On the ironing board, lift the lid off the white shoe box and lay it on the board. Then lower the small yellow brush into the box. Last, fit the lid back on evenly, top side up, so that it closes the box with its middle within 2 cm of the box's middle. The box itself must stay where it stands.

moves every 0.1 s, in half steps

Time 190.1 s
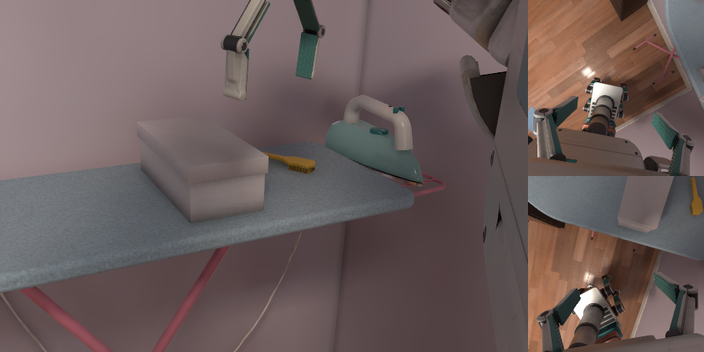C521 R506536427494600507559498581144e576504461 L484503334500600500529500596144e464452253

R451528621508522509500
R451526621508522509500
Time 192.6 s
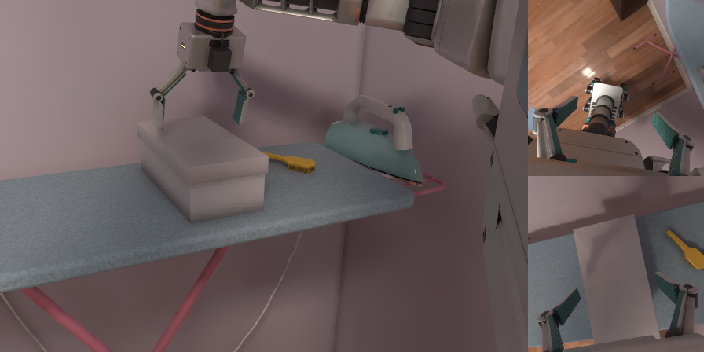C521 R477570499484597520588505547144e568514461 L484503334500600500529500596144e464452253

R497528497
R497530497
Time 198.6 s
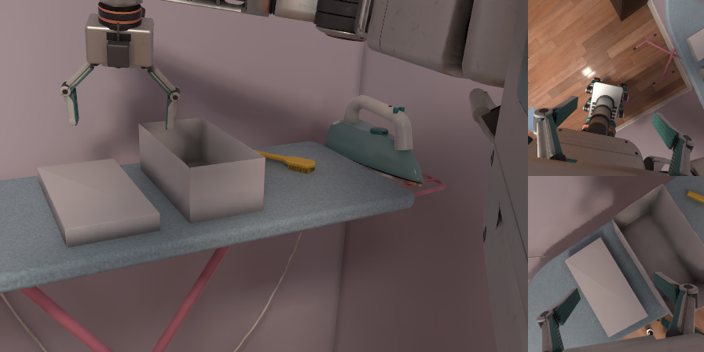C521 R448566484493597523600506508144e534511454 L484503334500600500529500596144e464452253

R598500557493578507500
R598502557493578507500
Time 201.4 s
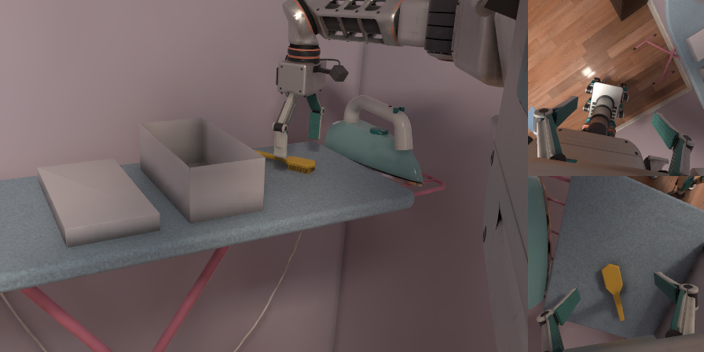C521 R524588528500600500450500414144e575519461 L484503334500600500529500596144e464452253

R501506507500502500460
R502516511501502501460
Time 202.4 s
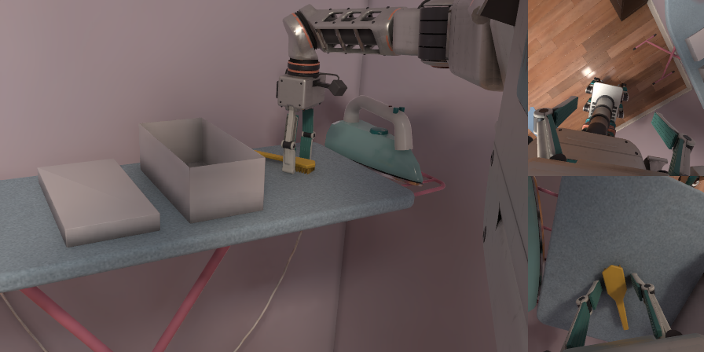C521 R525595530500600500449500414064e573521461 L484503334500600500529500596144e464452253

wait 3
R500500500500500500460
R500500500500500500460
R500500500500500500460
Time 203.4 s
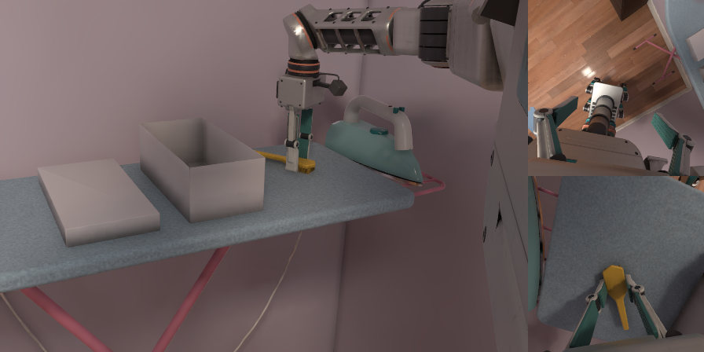C521 R525595530500600500449500414037e573521461 L484503334500600500529500596144e464452253

R500478500
R500450500
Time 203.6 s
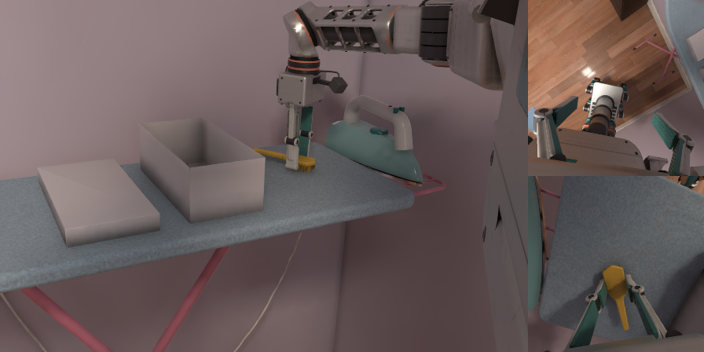C521 R525593530500600500449500414037e573521461 L484503334500600500529500596144e464452253

R501418499
R500392500
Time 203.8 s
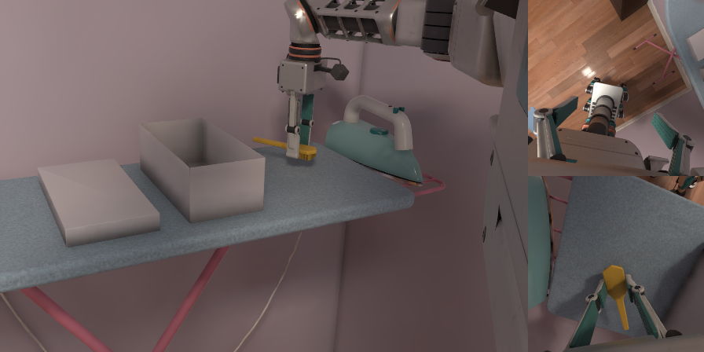C521 R525585530500600500449500414037e574519461 L484503334500600500529500596144e464452253

R499378499
R493376493500490500500
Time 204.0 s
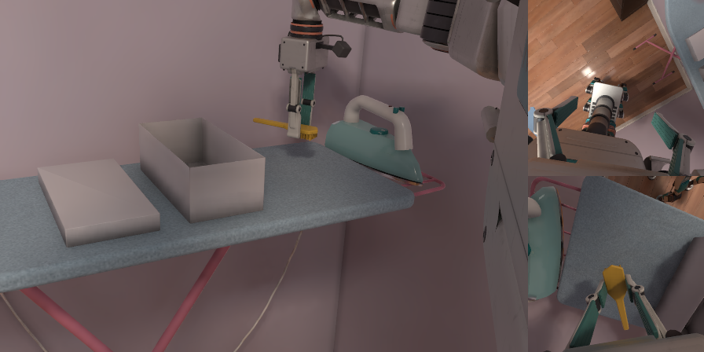C521 R525574530499600500450500414037e574516461 L484503334500600500529500596144e464452253

R484384485499474499500
R470410476499456499500
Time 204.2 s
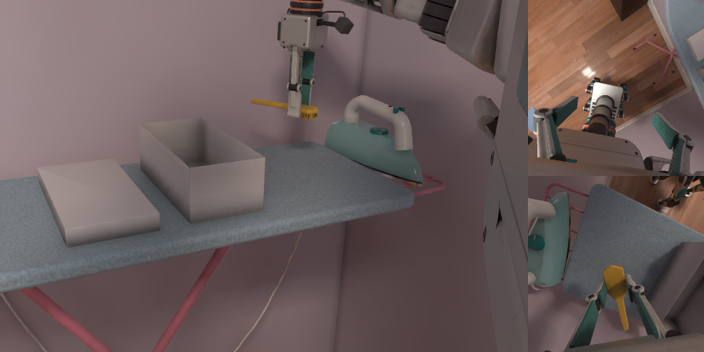C521 R523564529499600500457500410037e574513461 L484503334500600500529500596144e464452253

R458448468500438497500
R449478462501428499500
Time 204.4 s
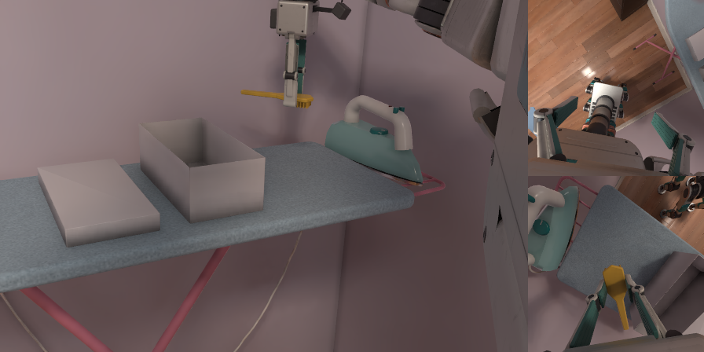C521 R519560526500600500476500403037e572511461 L484503334500600500529500596144e464452254

R448496461500422500500
R448500461499422501500
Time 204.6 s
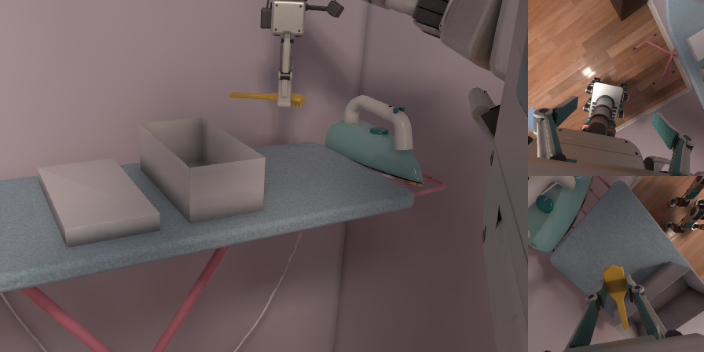C521 R515560522500600501500501400037e571511461 L484503334500600500529500596144e464452254

R448500461499422501500
R447500459500422500500
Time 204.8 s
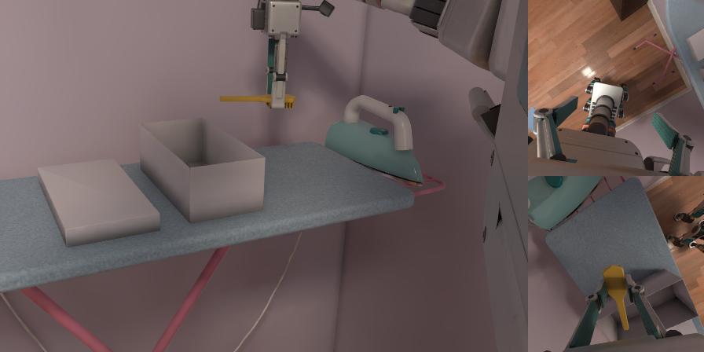C521 R510560519500600500523500403037e570511461 L484503334500600500529500596144e464452253

R447500459500422500500
R447500459500422500500
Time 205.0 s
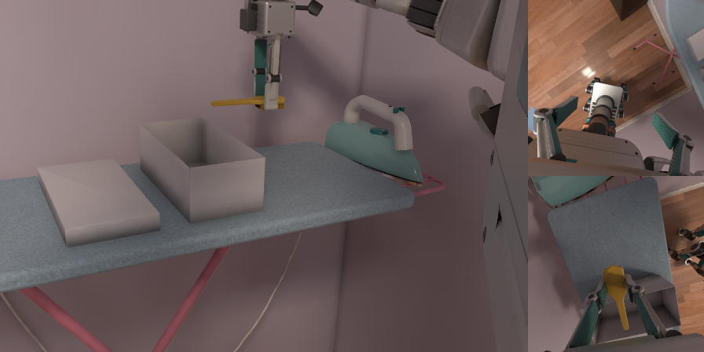C521 R505560515500600501546501411037e569511461 L484503334500600500529500596144e464452253

R448500461499422501500
R448500461499422501500
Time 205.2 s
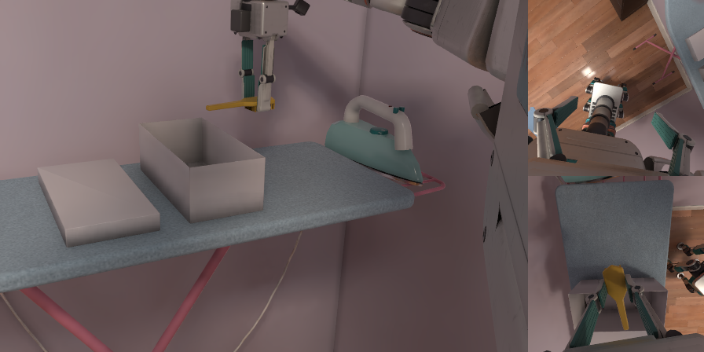C521 R501560512500600500566500425037e567511461 L484503334500600500529500596144e464452253

R448500461500422500500
R447500459500422500500
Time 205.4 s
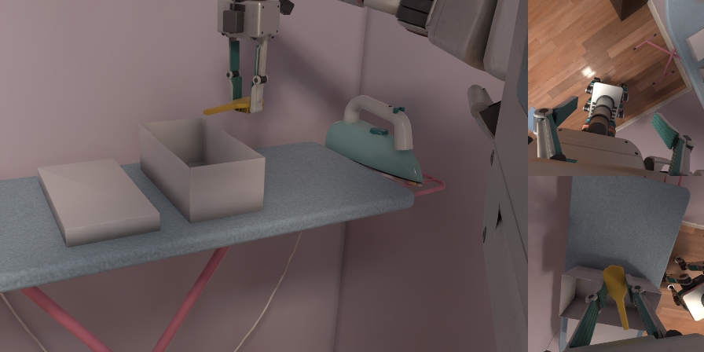C521 R496560508500600500582500442037e565510461 L484503334500600500529500596144e464452253

R447500459500422500500
R446500462500422500500
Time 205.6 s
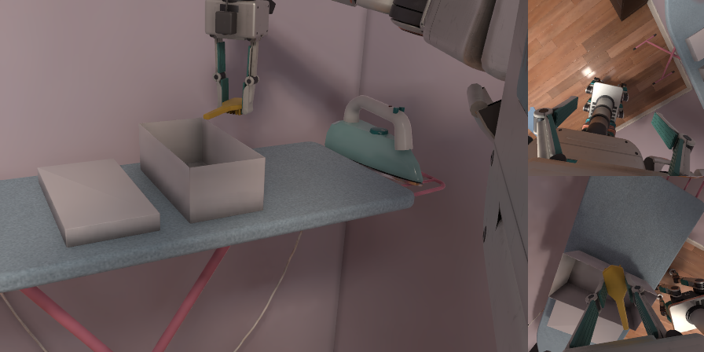C521 R491560505500600500593500464037e562510461 L484503334500600500529500596144e464452253

R448500461500422500500
R448502461500422500500
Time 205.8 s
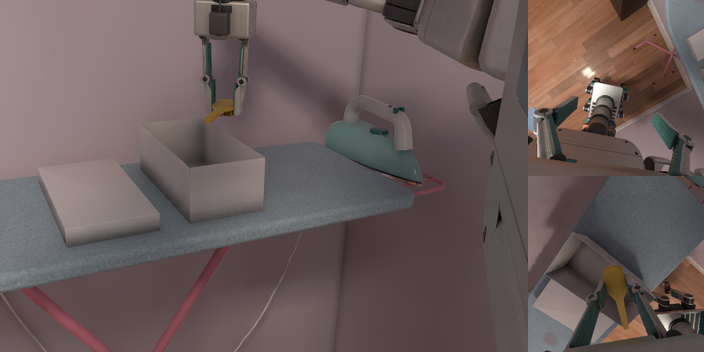C521 R487560501500600500599500487037e560509461 L484503334500600500529500596144e464452253

R448500461500424500500
R455510465499434501500
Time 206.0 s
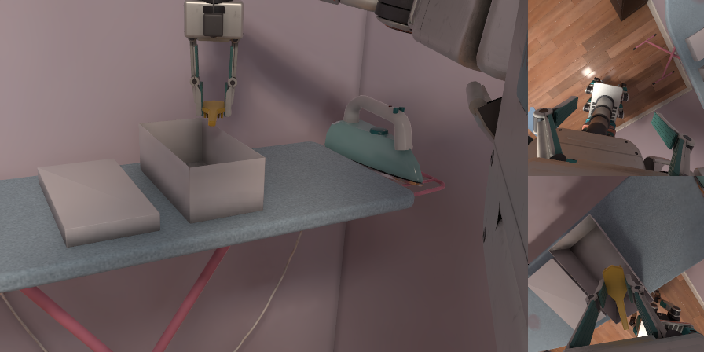C521 R482560498500600500599500510037e557509460 L484503334500600500529500596144e464452253

R468528477499454501500
R482538486499474501500
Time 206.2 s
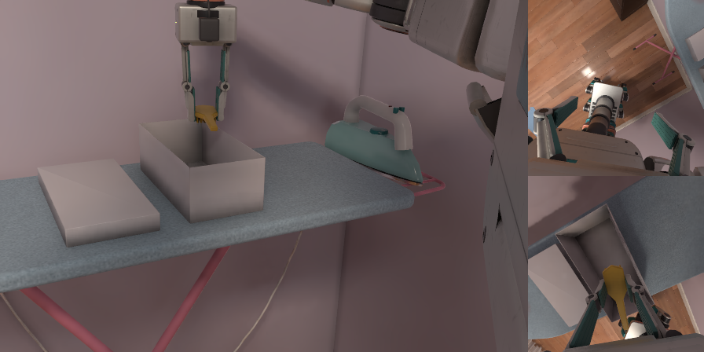C521 R479563496500600500597500523037e555509460 L484503334500600500529500596144e464452253

R493532495500488500500
R499520499
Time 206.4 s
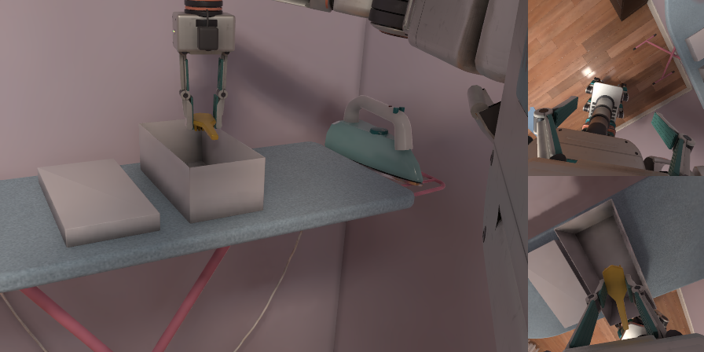C521 R479566496500600500596500527037e554510460 L484503334500600500529500596144e464452253

hold
R500504500
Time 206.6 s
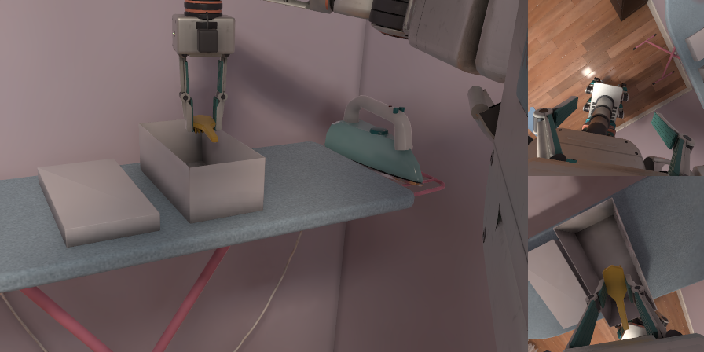C521 R479566495500600500596500527037e555511460 L484503334500600500529500596144e464452253

R500502500
hold
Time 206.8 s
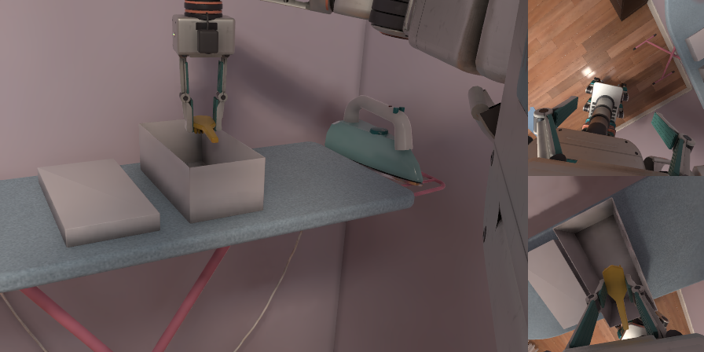C521 R479566496500600500596500527037e555511460 L484503334500600500529500596144e464452253

hold
hold
R501514501
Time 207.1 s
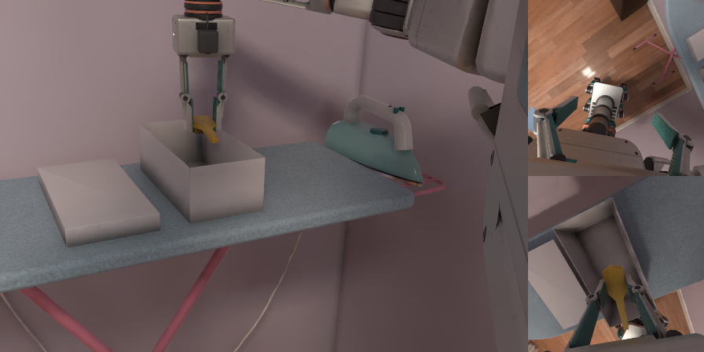C521 R479566495500600500596500527037e555511460 L484503334500600500529500596144e464452253

R501534501
R500562500
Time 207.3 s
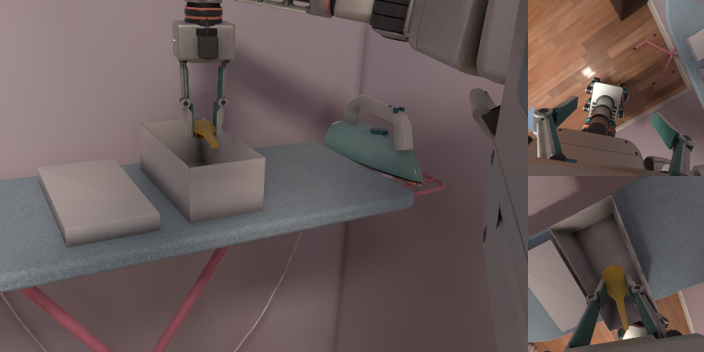C521 R479570496500600500596500527037e555512460 L484503334500600500529500596144e464452253

R500582500
R500596500
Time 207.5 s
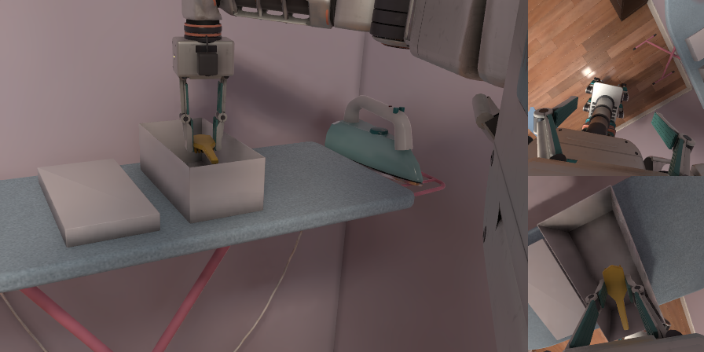C521 R479578496500600500596500527037e555514460 L484503334500600500529500596144e464452253

R501598501
R500584500501498501500
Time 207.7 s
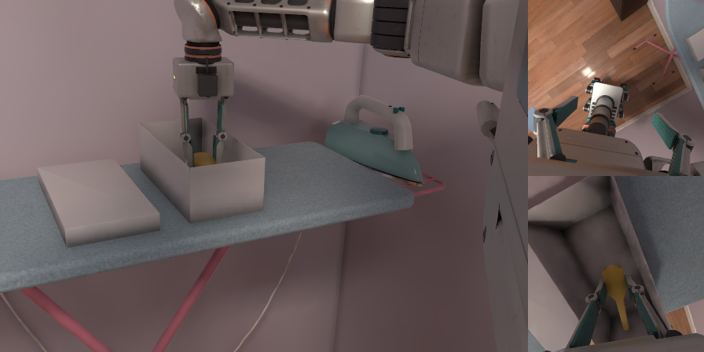C521 R479586496500600500596500527037e555518460 L484503334500600500529500596144e464452253

R500564500
R500542500
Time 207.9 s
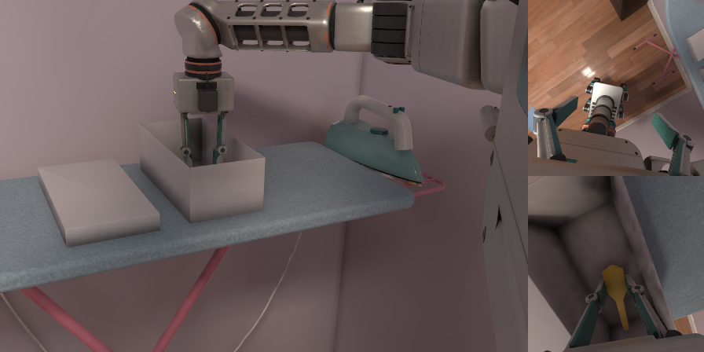C521 R479592496500600500596500527037e555520460 L484503334500600500529500596144e464452253

R500526500
hold
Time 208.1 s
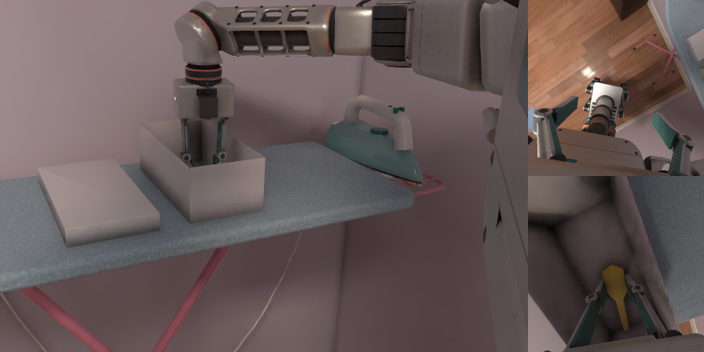C521 R479594496500600500596500527037e555521460 L484503334500600500529500596144e464452253

R500506500
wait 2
R500502500500500500517
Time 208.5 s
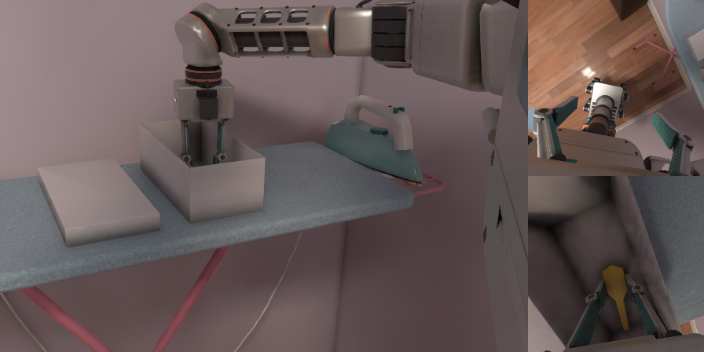C521 R479594496500600500596500527037e555521460 L484503334500600500529500596144e464452253

hold
hold
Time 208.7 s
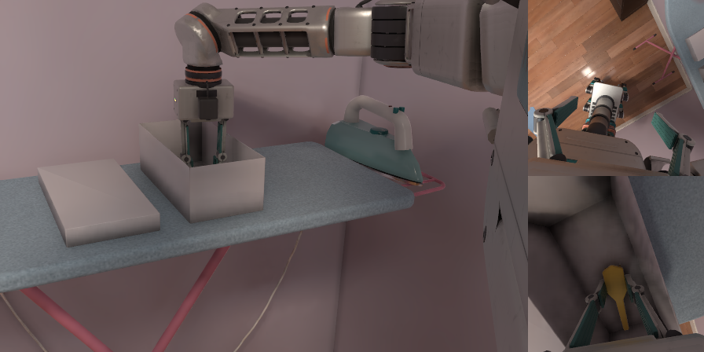C521 R479594496500600500596500527045e555521460 L484503334500600500529500596144e464452253

hold
hold
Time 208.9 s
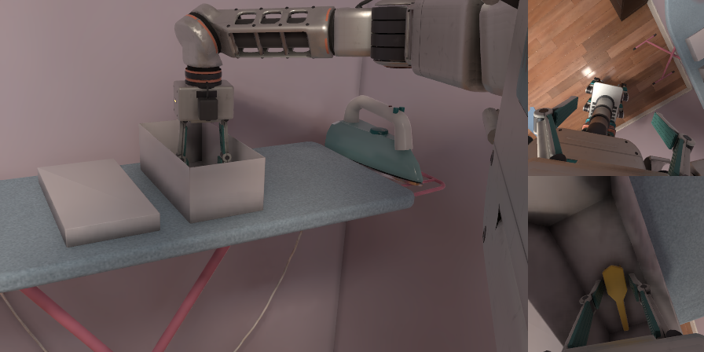C521 R479594496500600500596500527054e555521460 L484503334500600500529500596144e464452253

hold
R500490500
R500474500
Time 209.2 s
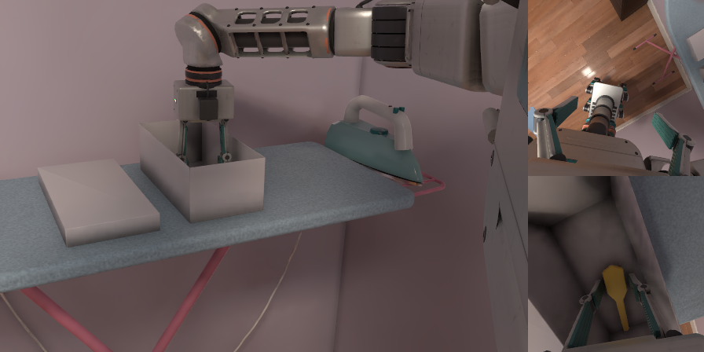C521 R479594496500600500596500527054e555521460 L484503334500600500529500596144e464452253

R500442500
R500408500
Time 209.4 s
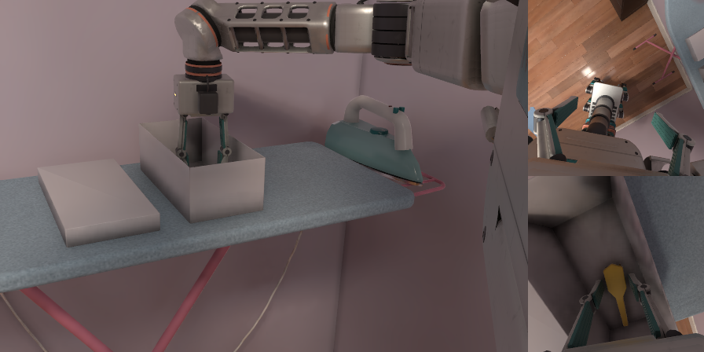C521 R479590496500600501596500527054e555520460 L484503334500600500529500596144e464452253

R500382500
R499370499
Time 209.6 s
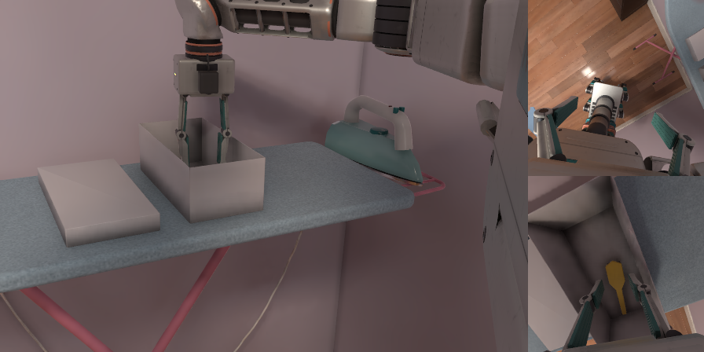C521 R479580496499600501596500527054e556516460 L484503334500600500529500596144e464452253

R481378491503498500500
R449398476507494502500
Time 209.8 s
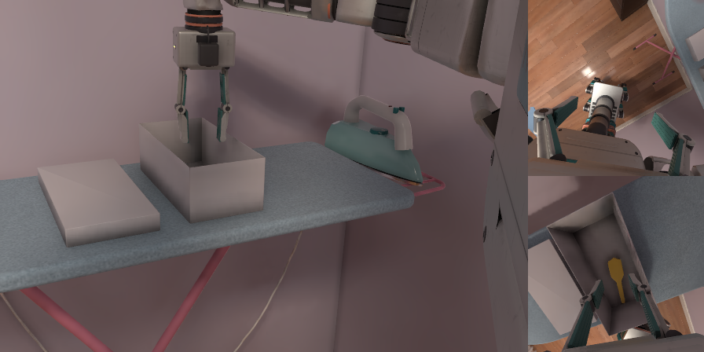C521 R478569495499600501596501528054e555512460 L484503334500600500529500596144e464452253

R417432462511490503500
R392466453515486505500
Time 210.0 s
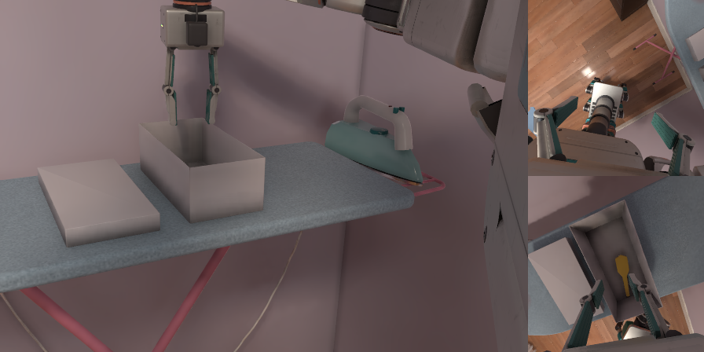C521 R472561492498600504595501530054e550509459 L484503334500600500529500596144e464452253

R379492448520484507500
R374502445521484508500
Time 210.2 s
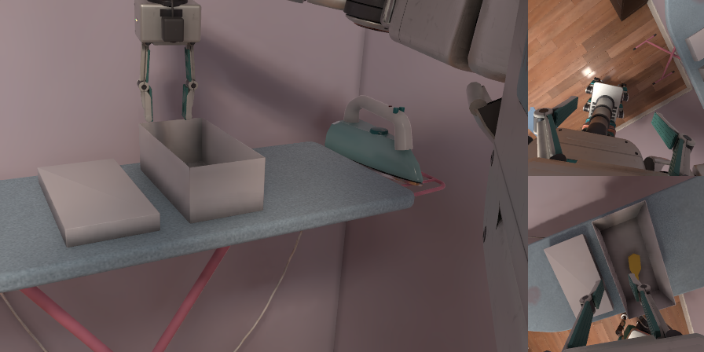C521 R464560489497600508594501534054e543508457 L484503334500600500529500596144e464452254

R375506443521484508500
R375510443519484509500
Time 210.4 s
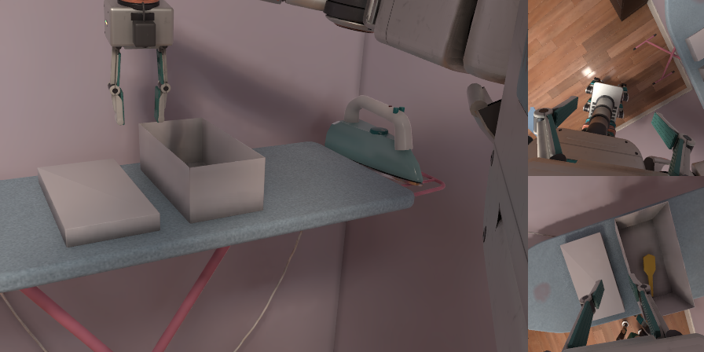C521 R450561483493599515592500539054e536508454 L484503334500600500529500596144e464452254

R392530453515484508500
R419562465511488506500
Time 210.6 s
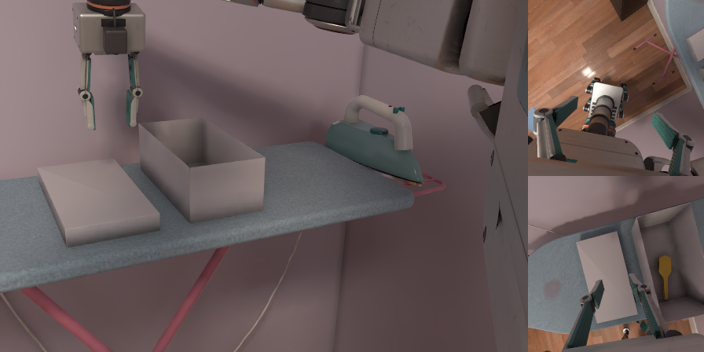C521 R439562478490597520590500544054e528509451 L484503334500600500529500596144e464452254

R453588481507494505500
R479600492
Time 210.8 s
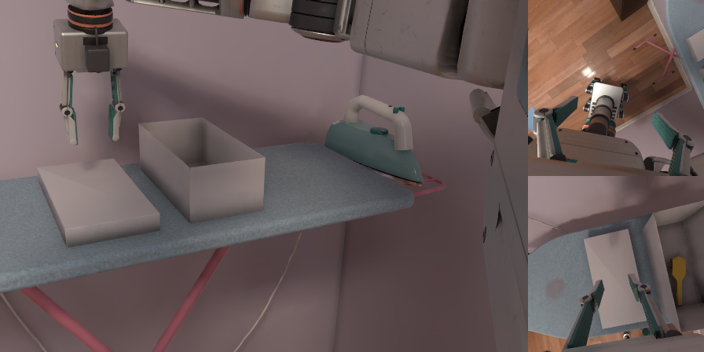C521 R435567477489597522589499546054e525513449 L484503334500600500529500596144e464452253

R494586500
R500558500
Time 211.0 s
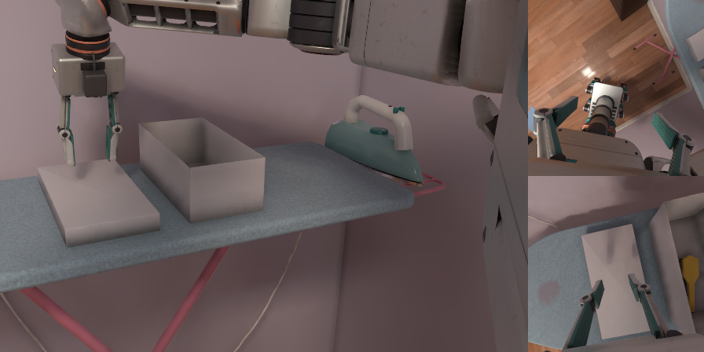C521 R433578476489597523589500546054e524517449 L484503334500600500529500596144e464452253

R501532499
hold
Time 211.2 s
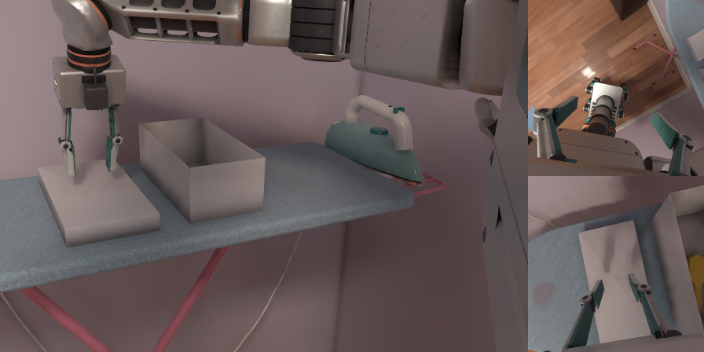C521 R433581476488597523589500546054e525519449 L484503334500600500529500596144e464452253

R500506500
hold
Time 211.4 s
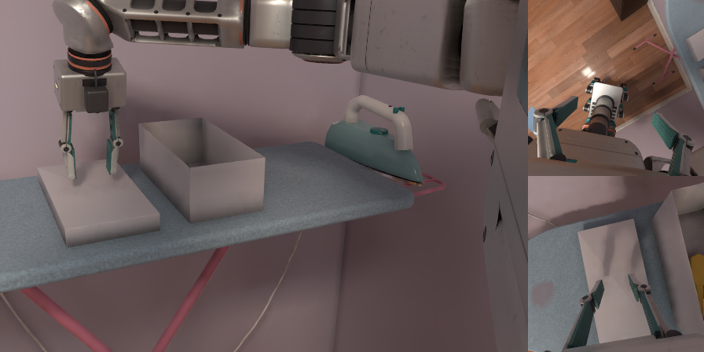C521 R433582476488597523589500546054e525519449 L484503334500600500529500596144e464452253

hold
hold
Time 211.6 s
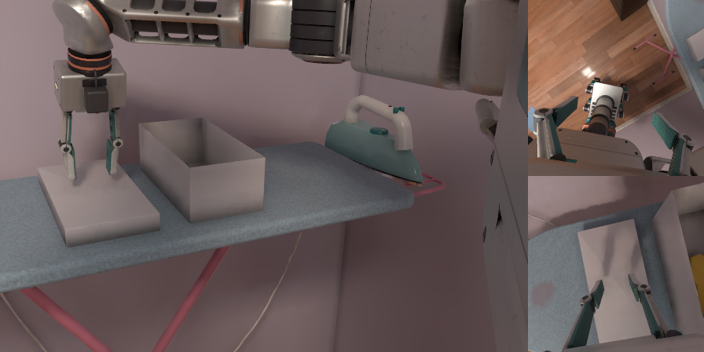C521 R433582476488597523589500546054e525519449 L484503334500600500529500596144e464452253

R503508500500498503540
R504516502498498504540
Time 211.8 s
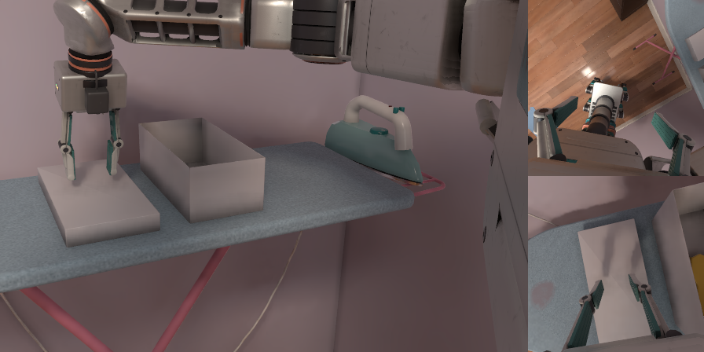C521 R433582476487597523589501546056e525519449 L484503334500600500529500596144e464452253

R506524503497500508540
R503524503497500508540
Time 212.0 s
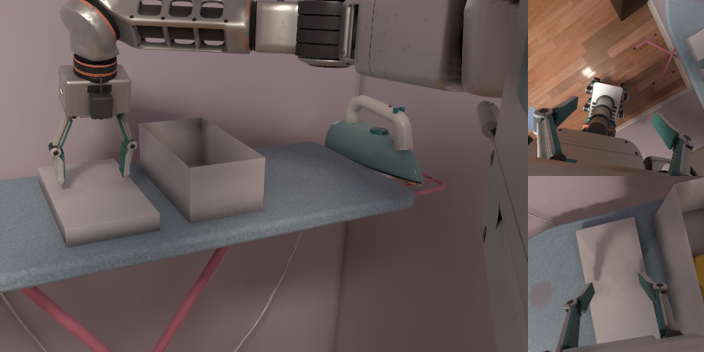C521 R434585476485596522588503547094e527521450 L484503334500600500529500596144e464452253

R501524501497500508540
R503524500495500507540
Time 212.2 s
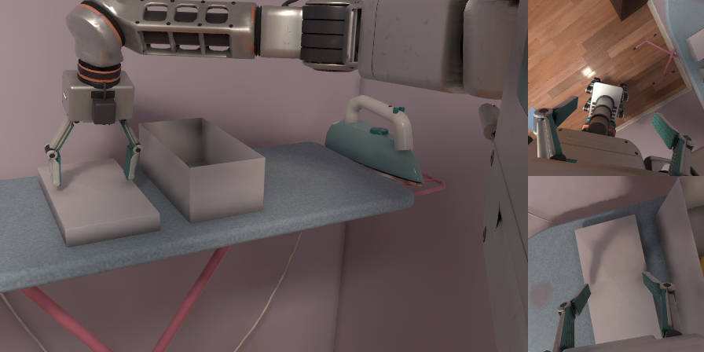C521 R434587476483596521588506547122e529522451 L484503334500600500529500596144e464452253

R503528500497500506535
R500530500
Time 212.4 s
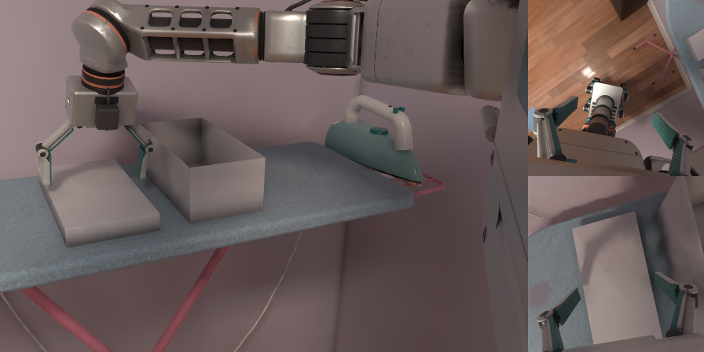C521 R434590476481596520588508547144e530524451 L484503334500600500529500596144e464452253

R496526498500500500500
R492520497502500496500
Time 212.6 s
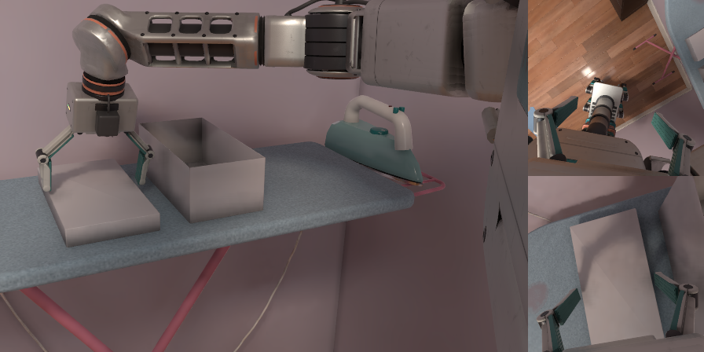C521 R434592476481596520588508547144e530525451 L484503334500600500529500596144e464452253

R492516494503500494500
R494514497503500494500
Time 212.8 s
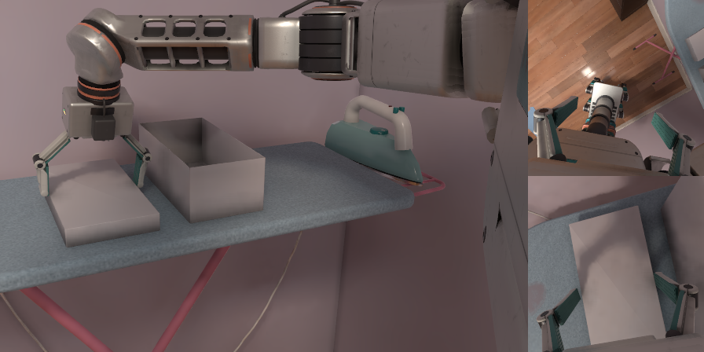C521 R433593476483596521588506547144e528525450 L484503334500600500529500596144e464452253

R500518500505500493500
R501524501505500493500
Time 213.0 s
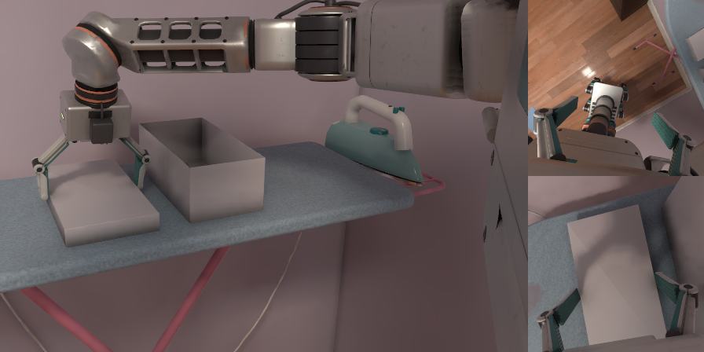C521 R433595476485596522588503547144e527525449 L484503334500600500529500596144e464452253

R501524501505500493500
R503520503503500494500
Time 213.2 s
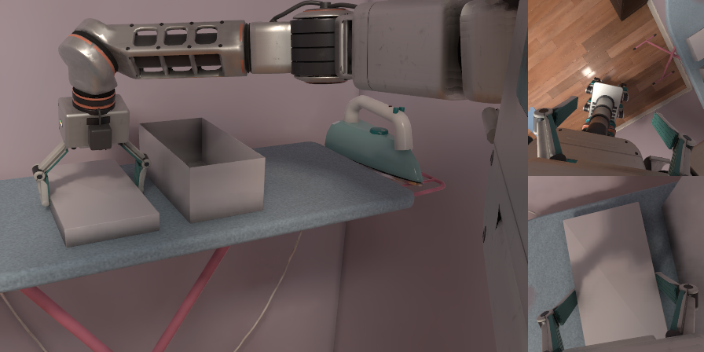C521 R433597476487596523588501547144e525526448 L484503334500600500529500596144e464452253

hold
hold
